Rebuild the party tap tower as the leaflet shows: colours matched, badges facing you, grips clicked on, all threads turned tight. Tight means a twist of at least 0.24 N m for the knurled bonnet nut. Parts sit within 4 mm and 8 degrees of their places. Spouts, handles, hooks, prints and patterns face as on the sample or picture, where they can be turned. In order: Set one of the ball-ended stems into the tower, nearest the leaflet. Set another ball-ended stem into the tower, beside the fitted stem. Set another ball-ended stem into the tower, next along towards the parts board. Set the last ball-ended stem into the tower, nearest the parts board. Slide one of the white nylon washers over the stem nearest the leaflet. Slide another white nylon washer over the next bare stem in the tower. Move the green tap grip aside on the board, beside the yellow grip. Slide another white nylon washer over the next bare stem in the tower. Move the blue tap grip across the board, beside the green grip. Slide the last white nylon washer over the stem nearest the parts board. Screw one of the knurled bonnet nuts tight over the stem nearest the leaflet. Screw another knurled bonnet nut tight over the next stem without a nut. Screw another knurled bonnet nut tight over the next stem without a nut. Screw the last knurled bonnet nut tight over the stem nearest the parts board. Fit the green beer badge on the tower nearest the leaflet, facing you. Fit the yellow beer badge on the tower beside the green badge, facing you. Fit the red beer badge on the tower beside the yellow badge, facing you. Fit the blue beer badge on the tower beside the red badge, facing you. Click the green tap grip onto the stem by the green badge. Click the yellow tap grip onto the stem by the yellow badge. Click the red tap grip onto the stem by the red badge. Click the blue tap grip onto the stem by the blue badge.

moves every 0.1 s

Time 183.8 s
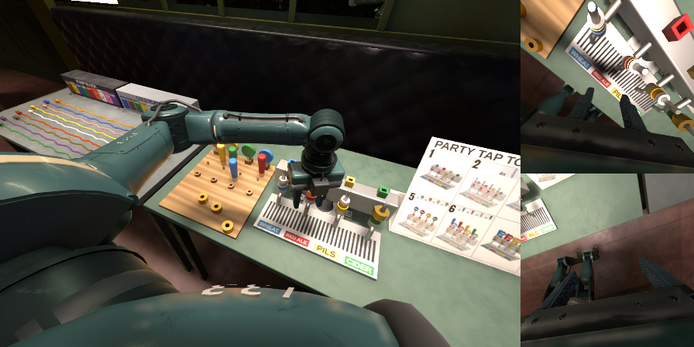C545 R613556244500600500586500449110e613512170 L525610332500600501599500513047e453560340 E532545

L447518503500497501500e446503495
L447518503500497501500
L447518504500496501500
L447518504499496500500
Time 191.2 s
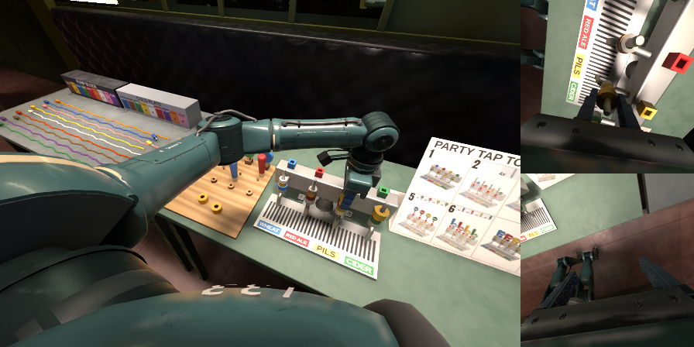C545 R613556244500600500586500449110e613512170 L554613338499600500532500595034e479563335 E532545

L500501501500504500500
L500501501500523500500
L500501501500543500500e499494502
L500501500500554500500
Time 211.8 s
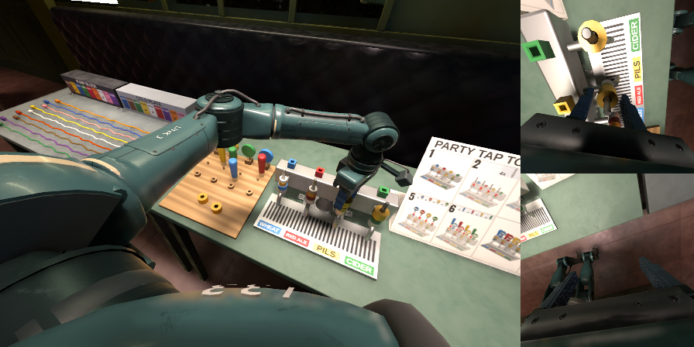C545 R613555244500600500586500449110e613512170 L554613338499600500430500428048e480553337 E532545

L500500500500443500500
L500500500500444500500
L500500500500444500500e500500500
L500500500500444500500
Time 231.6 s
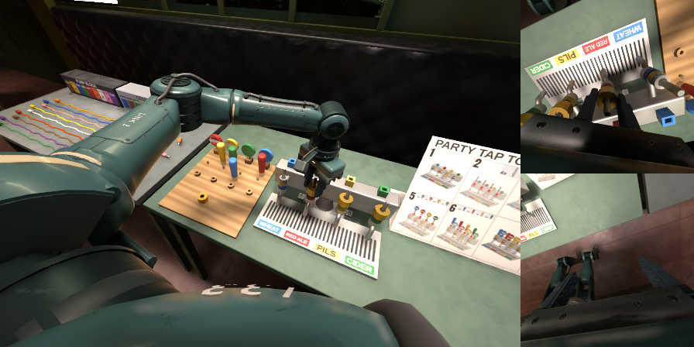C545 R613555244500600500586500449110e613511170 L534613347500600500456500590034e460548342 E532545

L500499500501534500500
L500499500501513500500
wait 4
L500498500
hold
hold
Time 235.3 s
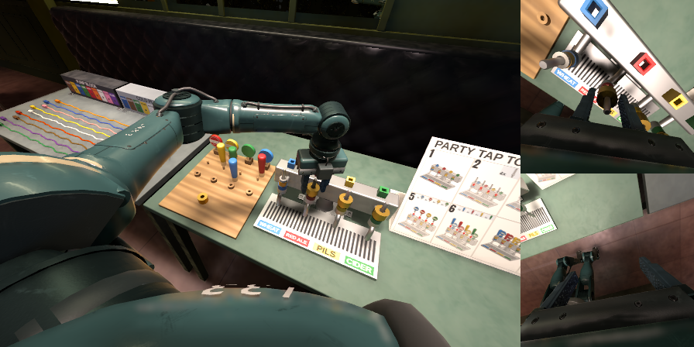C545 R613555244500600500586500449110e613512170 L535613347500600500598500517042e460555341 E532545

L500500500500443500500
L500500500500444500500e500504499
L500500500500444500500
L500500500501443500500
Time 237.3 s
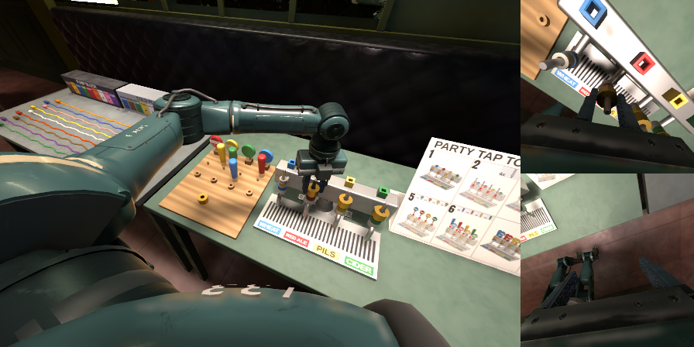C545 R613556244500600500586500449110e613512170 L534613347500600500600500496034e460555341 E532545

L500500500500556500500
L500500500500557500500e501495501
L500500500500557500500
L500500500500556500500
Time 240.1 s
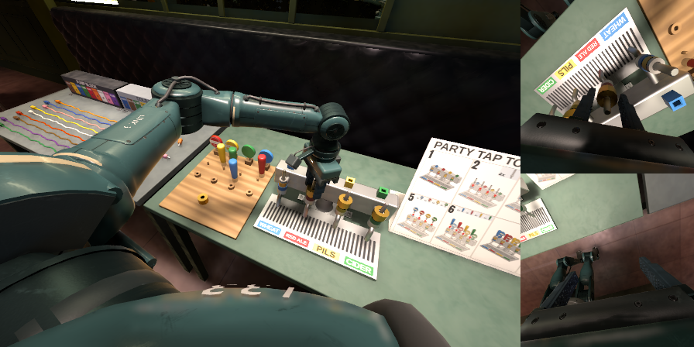C545 R613556244500600500586500449110e613512170 L534614347499600500474500597042e460549342 E532545

L500500499500497500500
L500500499500481500500
L500500500500463500500
L500501501500454500500e499501500
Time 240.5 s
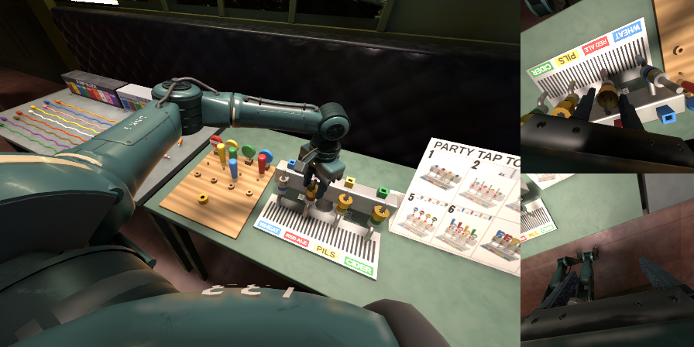C545 R613556244500600500586500449110e613512170 L534614347499600500442500582042e460550342 E532545

L500501501500453500500
L500500500500452500500
L500500499500455500500e499500500
L500500500500472500500
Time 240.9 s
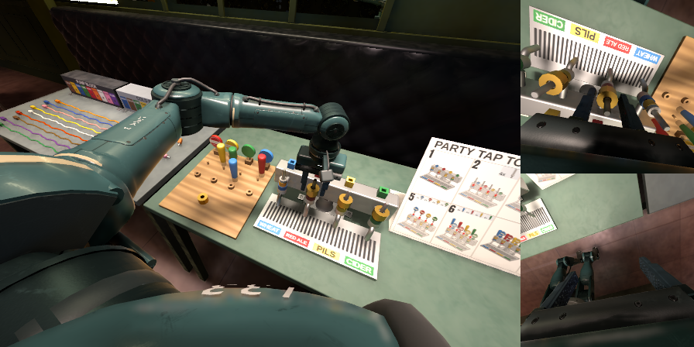C545 R613556244500600500586500449110e613512170 L534613347500600500405500530042e460550342 E532545

L500499500500490500500
L500500500500498500500
L500500500500500500481
hold
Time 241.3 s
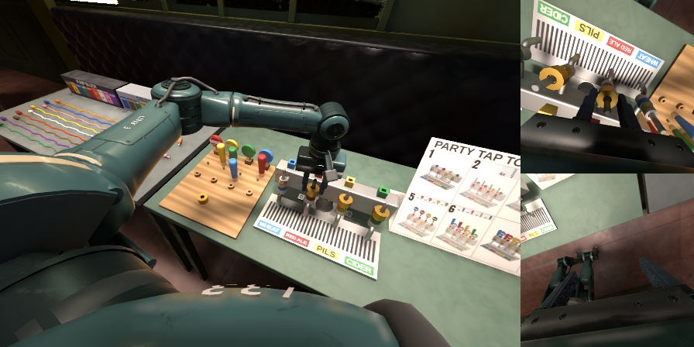C545 R613556244500600500586500449110e613512170 L534613347500600500404500526035e460550342 E532545

hold
hold
L500500500500501500500
L500500500500506500500
L500500500500510500500
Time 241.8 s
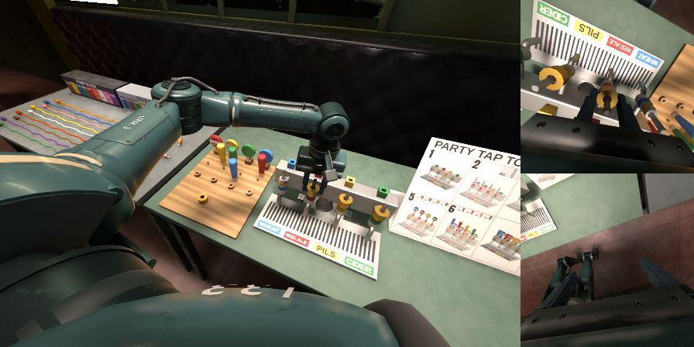C545 R613556244500600500586500449110e613512170 L534613347500600500404500528034e460550342 E532545

L500500500500509500500
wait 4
L500501500
hold
hold
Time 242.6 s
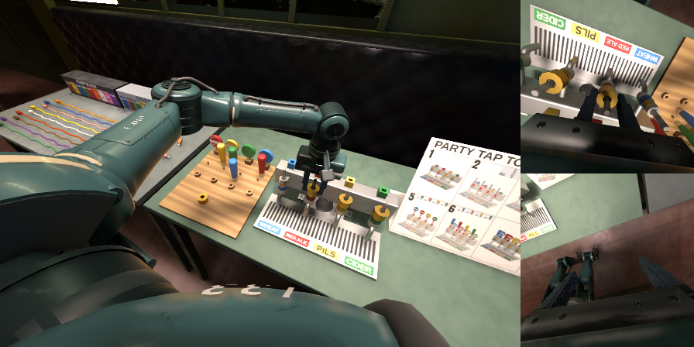C545 R613556244500600500586500449110e613512170 L534613347500600500406500534034e460550342 E532545

L500501500500507500500
L500501500500510500500
L500501500500509500500
hold
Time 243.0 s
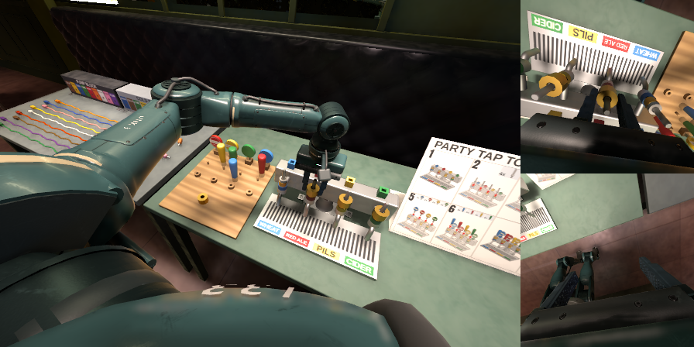C545 R613556244500600500586500449110e613512170 L534613347500600500409500541034e460550342 E532545

hold
L500501500500502500513
hold
hold
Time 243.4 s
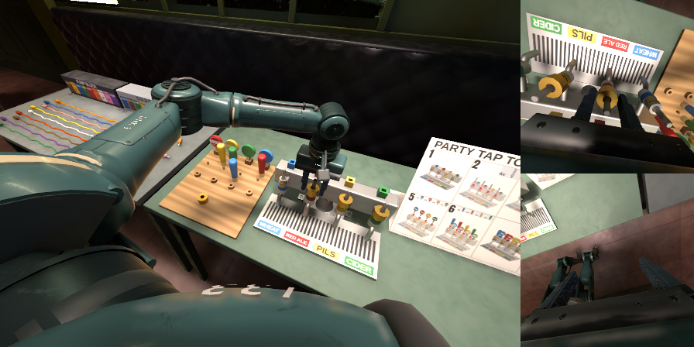C545 R613556244500600500586500449110e613512170 L534614347500600500409500542043e460550342 E532545

hold
hold
hold
L500500500500477500500
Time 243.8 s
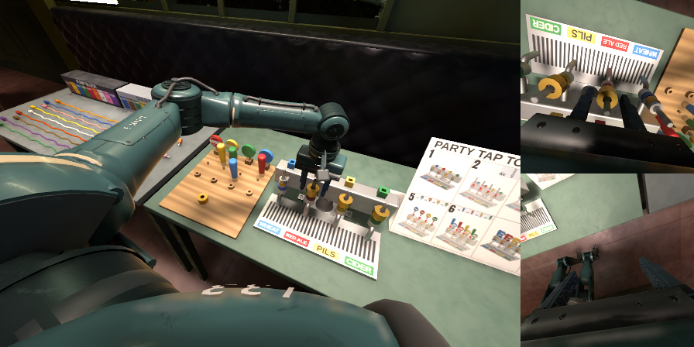C545 R613556244500600500586500449110e613512170 L534614347500600500408500540047e460550342 E532545

L500500500500454500500e500500500
L500500500500445500500
L500499500500444500500
L500500500500444500500
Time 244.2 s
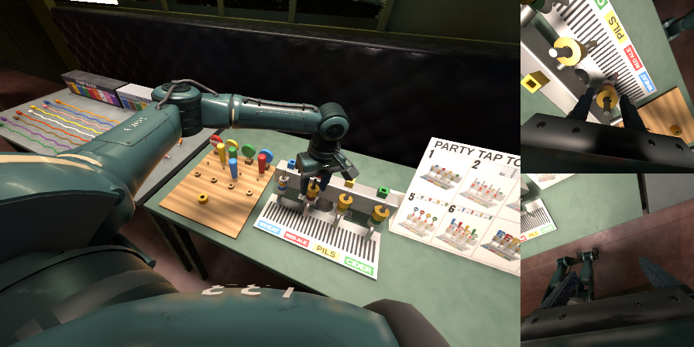C545 R613556244500600500586500449110e613512170 L534614347500600500404500472047e460551342 E532545

L500500500500444500500e501501500
L500501500500443500500
L500500500500443500500
L500500500500444500500e501501500
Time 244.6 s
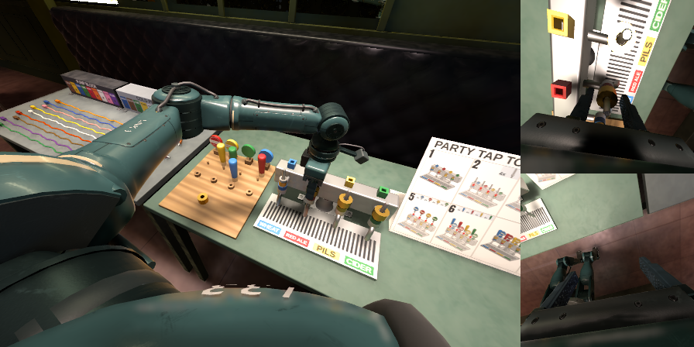C545 R613556244500600500586500449110e613512170 L534613347500600500465500406047e460552341 E532545

L500500500500444500500
L500500500500444500500
L500500500500443500500
L500500500500443500500e500503499
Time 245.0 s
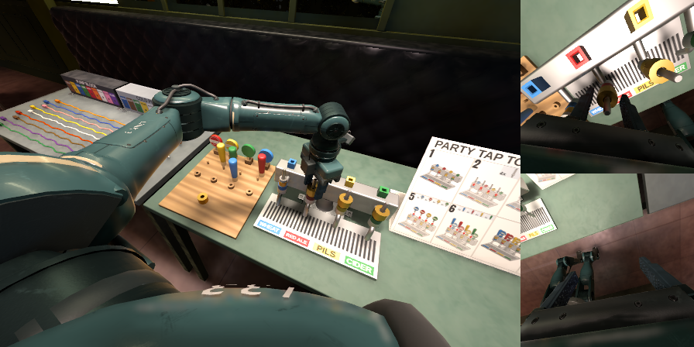C545 R613555244500600500586500449110e613512170 L535613347500600501545501411047e460553341 E532545

L500500500500448500500
L500500500500467500500
L500501500500487500500
hold
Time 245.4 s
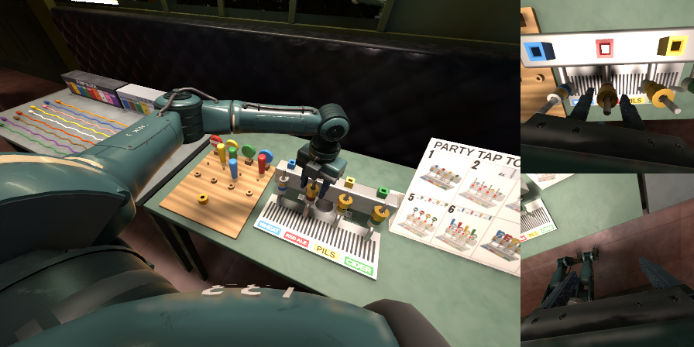C545 R613556244500600500586500449110e613512170 L534614347499600501576501435047e460555341 E532545

hold
L500493500
L500484500
L498470501500499500500e497483503
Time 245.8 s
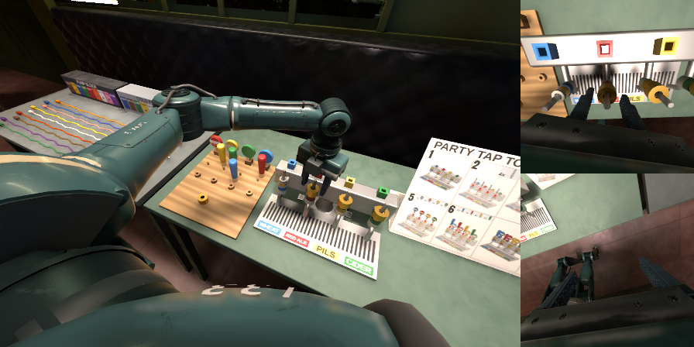C545 R613556244500600500586500449110e613512170 L534610347499600501576501435047e460553341 E532545

L493461501500497500500
L478468504500492500500
L461483508500485500500
L451500510499481500500
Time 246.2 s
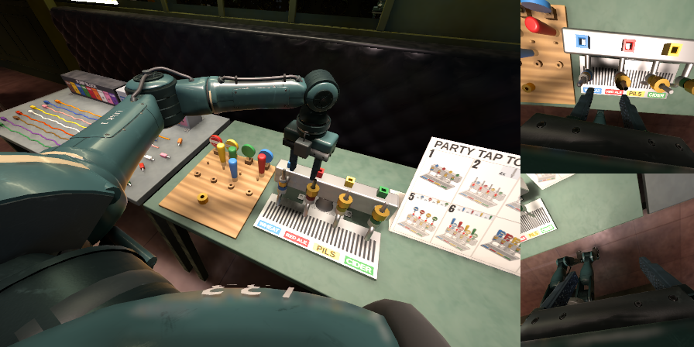C545 R613556244500600500586500449110e613512170 L523598349500600501585501447047e451547342 E532545

L448512509499481500500
L448517509500480500500
L448517509500480501500e451502488
L448516510500480501500e455499486
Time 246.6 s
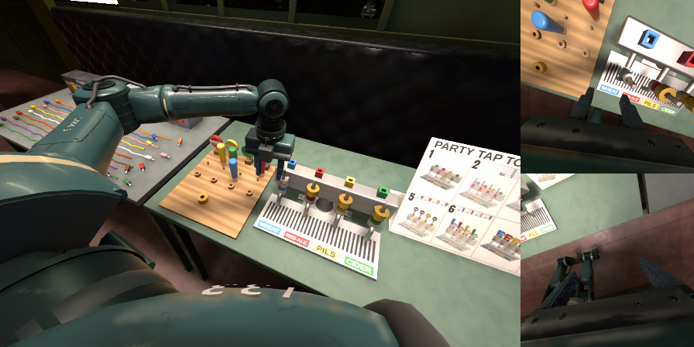C545 R613556244500600500586500449110e613512170 L501605353500600500597500474047e430549338 E532545

L448516510500480500500e456499483
L448517509500481500500
L448516509500481500500
L448516509500480500500
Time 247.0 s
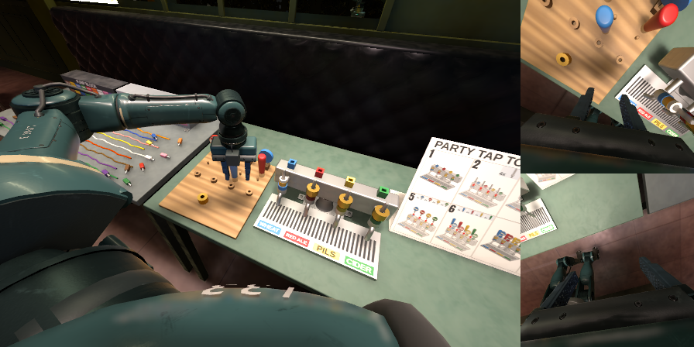C545 R613556244500600500586500449110e613512170 L479612356500600500600500503047e411549330 E532545

L448516510500480500500
L448517510500481500500
L449518509500481501500
L455525508500483501500
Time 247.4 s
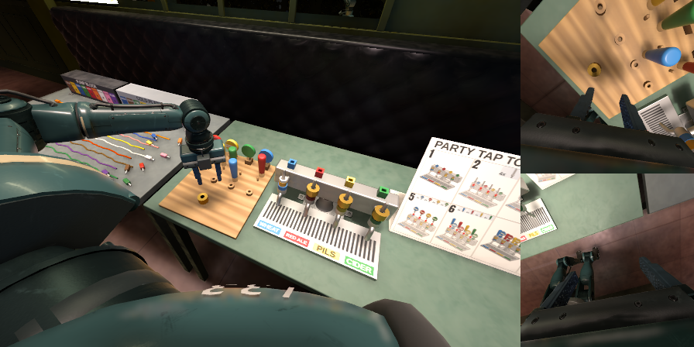C545 R613556244500600500586500449110e613512170 L457620360500600500595500531047e398547320 E532545

L465532506500486500500
L478534504500492500500
L490531502500497500500
L498523500500499500500
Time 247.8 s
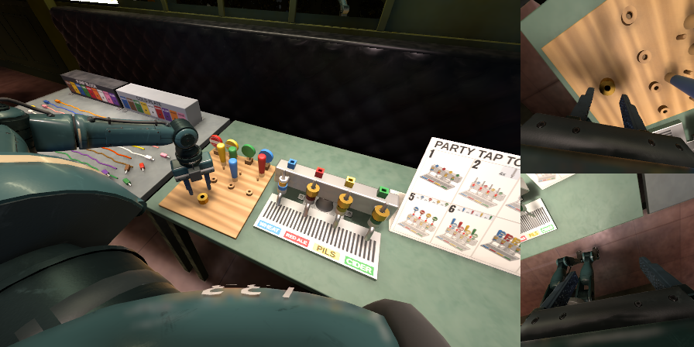C545 R613556244500600500586500449110e613512170 L449633361500600499591500541047e396548317 E532545

L500514500
L500506500
hold
hold
hold
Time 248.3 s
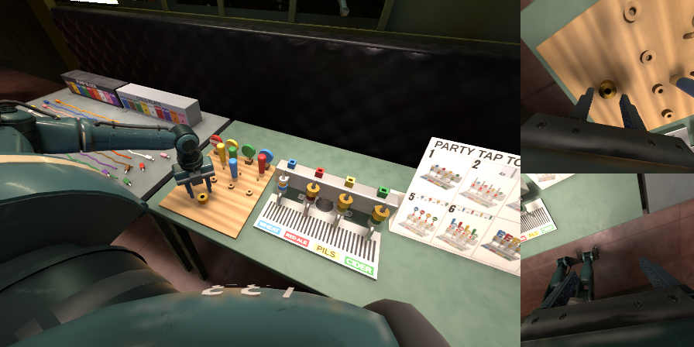C545 R613556244500600500586500449110e613512170 L449636361500600500591500541047e397549318 E532545

L500504500
L500510500
L500516500
L501518501
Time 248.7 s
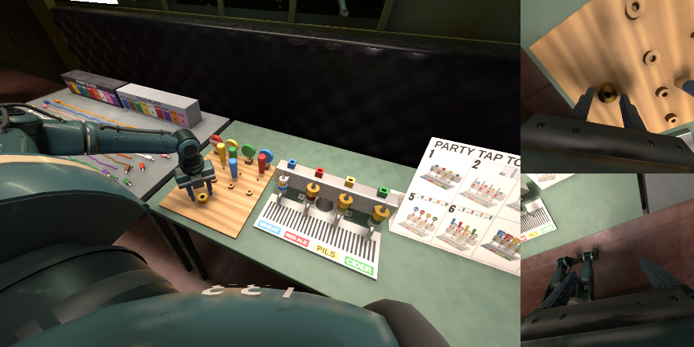C545 R613556244500600500586500449110e613512170 L449640361500600500591500541047e398551318 E532545

L500516500
L500510500
L500504500
hold
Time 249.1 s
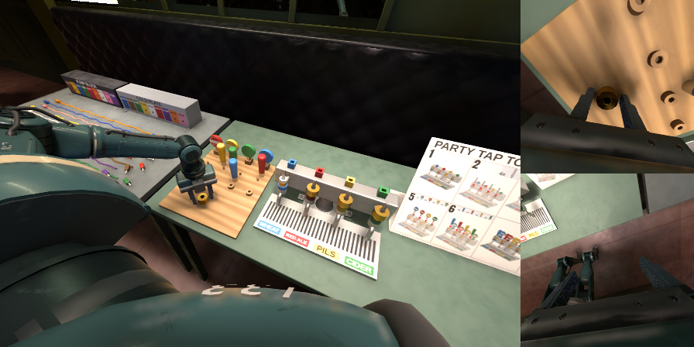C545 R613556244500600500586500449110e613512170 L449644361500600500591500541047e399552320 E532545

hold
L500500500500500500480
hold
hold
hold
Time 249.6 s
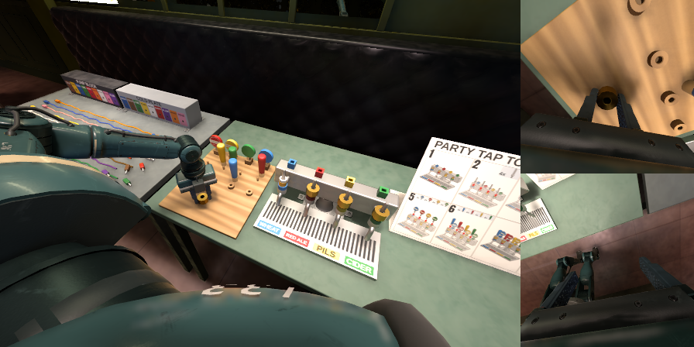C545 R613556244500600500586500449110e613512170 L449644361500600500591500541034e399552319 E532545

hold
hold
L500500500500500500504
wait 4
L501494500
L503485500500499500500
L510473500500496500500e498490500
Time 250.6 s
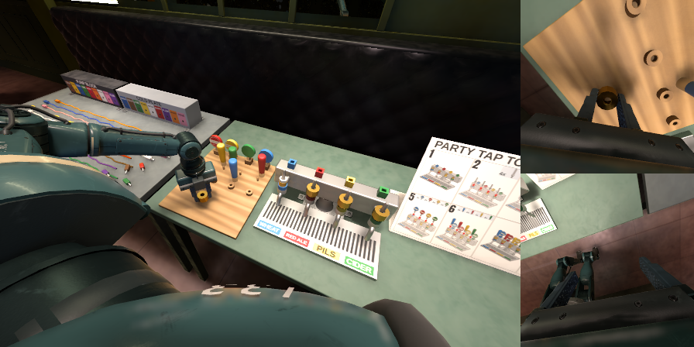C545 R613556244500600500586500449110e613512170 L450640361500600500591500542034e398551319 E532545

L519465499500492500500
L531464498500486500500
L540467496500482500500
L544469496500481500500
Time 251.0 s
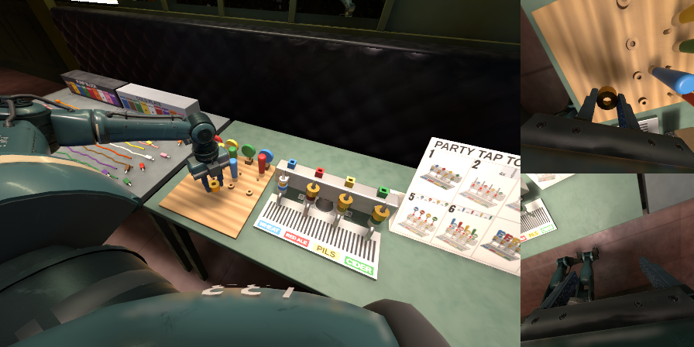C545 R613556244500600500586500449110e613512170 L464625360500600500580500560034e401549322 E532545

L545471496500481500500
L545472496500480500500
L545471496500480500500
L544471496500480500500e531496519
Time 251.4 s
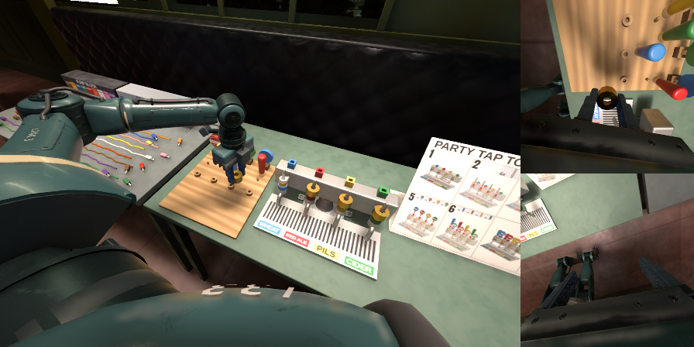C545 R613556244500600500586500449110e613512170 L483613359500600500559500580034e412550330 E532545

L545471496500481499500e532493518
L545472496500481499500
L544472496500480500500
L542473496500481500500
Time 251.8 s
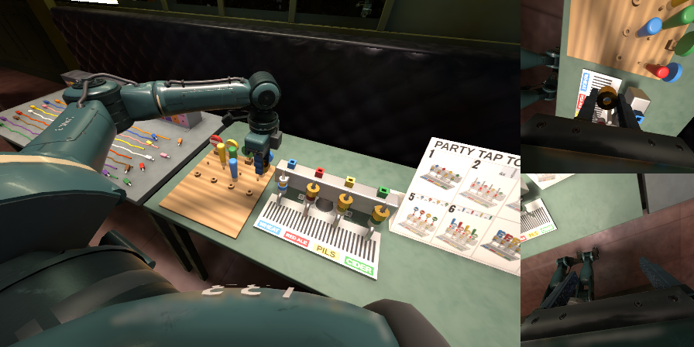C545 R613556244500600500586500449110e613512170 L501601357499600500534500594034e427548338 E532545

L539477496500483500500
L532488497500486500500
L524499498500489500500
L514506499500494499500
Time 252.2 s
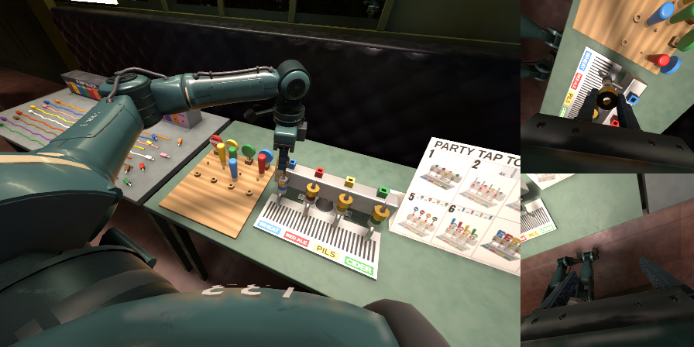C545 R613556244500600500586500449110e613512170 L514597356499600500516500599034e440547341 E532545

L506509500
L501506500
L500502500500500500500
hold
hold
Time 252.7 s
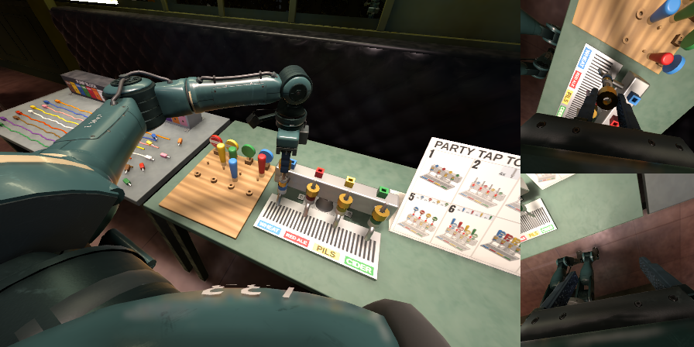C545 R613556244500600500586500449110e613512170 L515599356500600500515500599034e441548341 E532545

L499506500
L500512500
L500516500
L500517500
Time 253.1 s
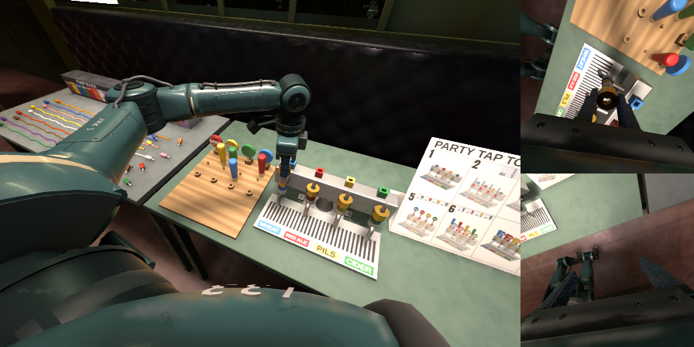C545 R613556244500600500586500449110e613512170 L515603356500600500515500599034e441550341 E532545

L500518500
L500517500e501503500
L500515500
L500511500
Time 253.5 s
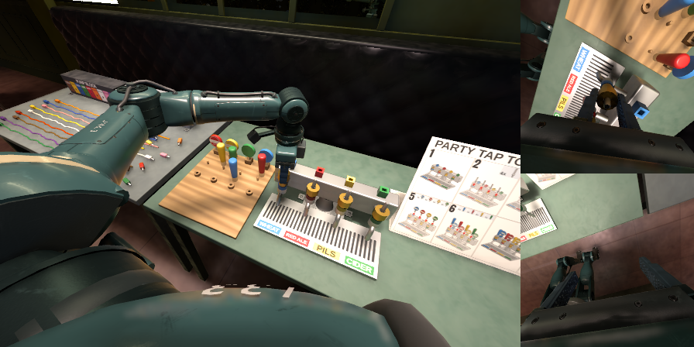C545 R613555244500600500586500449110e613512170 L515610356500600500515500599034e441552341 E532545

L499510499
L500508500
hold
L500501500
hold
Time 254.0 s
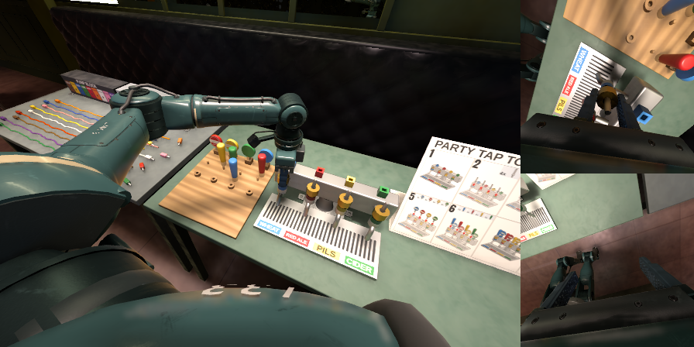C545 R613555244500600500586500449110e613512170 L515613356500600500515500599034e441553341 E532545

hold
L500501500500522500500
L500501500500545500500
L500501500500555500500
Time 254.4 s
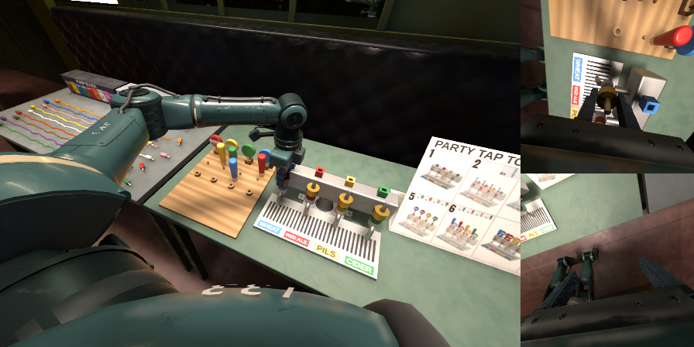C545 R613555244500600500586500449110e613512170 L515613356500600500545500589034e441553341 E532545

L500501500500556500500e502495501
L500501500500556500500
L500501500500557500500
L500501500500557500500
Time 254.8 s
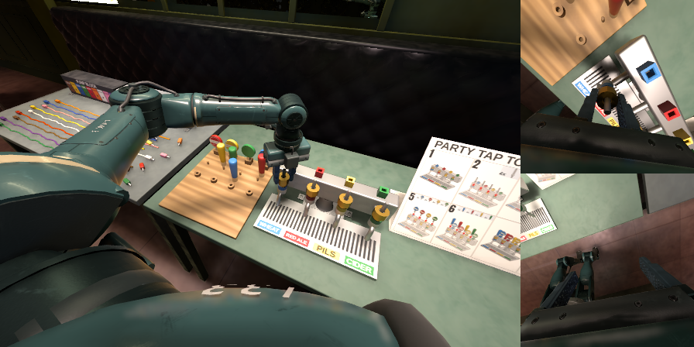C545 R613556244500600500586500449110e613512170 L515613356500600500596500528034e441552341 E532545

L500501500500556500500
L500501500500556500500e502495501
L500501500500556500500
L500501500500556500500
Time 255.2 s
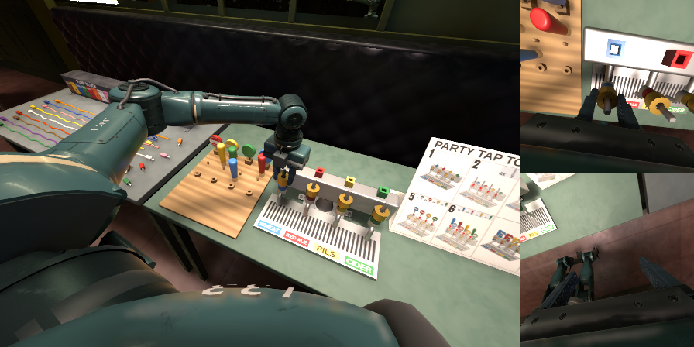C545 R613556244500600500586500449110e613512170 L515613356500600500581500441034e442551341 E532545

L500501500500556500500
L500501500500556500500
L500500500500556500500e502495501
L500500500500557500500
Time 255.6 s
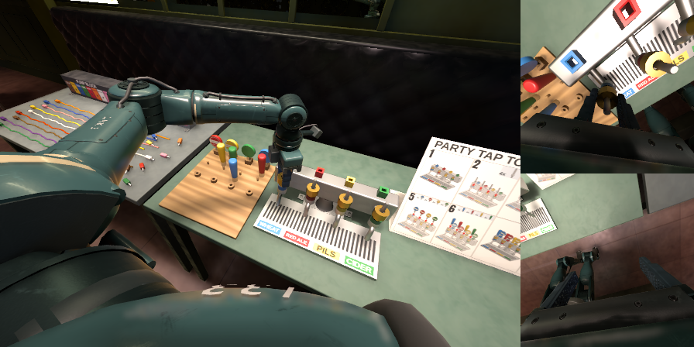C545 R613556244500600500586500449110e613512170 L515613356500600500512500401034e442550341 E532545

L500500500500557500500
L500500500500556500500
L500500500500556500500
L500500500500556500500e500498500
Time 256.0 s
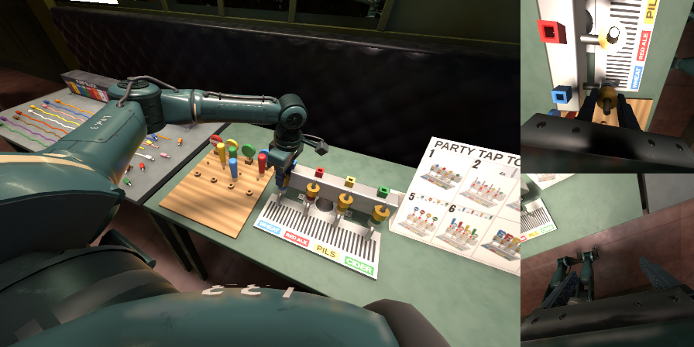C545 R613555244500600500586500449110e613512170 L515613356500600500444500417034e442550341 E532545

L500500500500556500500
L500500500500556500500
L500500500500556500500e502495501
L500500500500556500500
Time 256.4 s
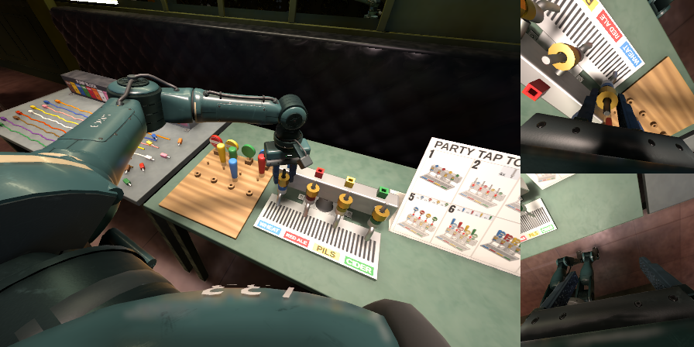C545 R613556244500600500586500449110e613512170 L515614356500600500400500494034e442548341 E532545

L500500500500556500500
L500500500500556500500
L500500500500557500500
L500500500500557500500e500498500
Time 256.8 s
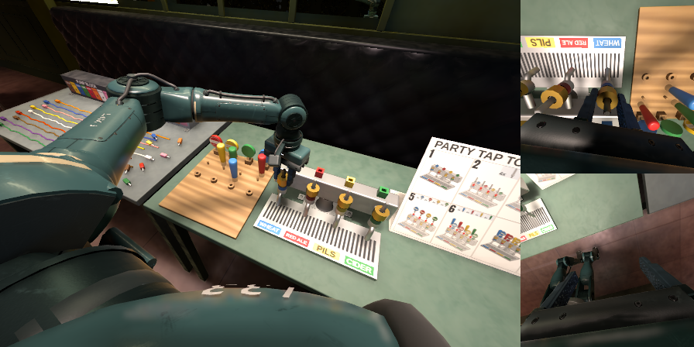C545 R613556244500600500586500449110e613512170 L515614356500600500428500569034e442548341 E532545

L500500500500552500500
L500500500500533500500
L500500500500513500500
hold
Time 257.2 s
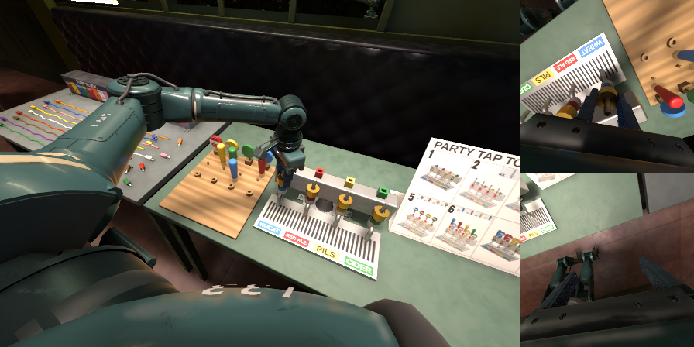C545 R613556244500600500586500449110e613512170 L515614356500600500461500592034e442548341 E532545

hold
L500500500500500500510
L500500500500500500509
hold
